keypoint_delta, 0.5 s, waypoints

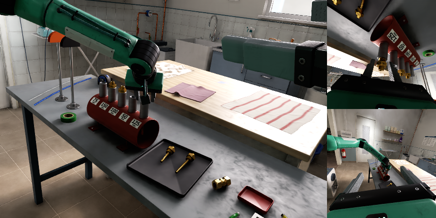R 114 9 237, -47 7 88, 82 -33 47, 110. L -30 297 770, 4 77 63, -100 0 6, 40. Camera 1291, 4 40 92, 99 -11 0

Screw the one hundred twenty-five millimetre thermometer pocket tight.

R500500500501500499501500499 L534479548453540354413540450
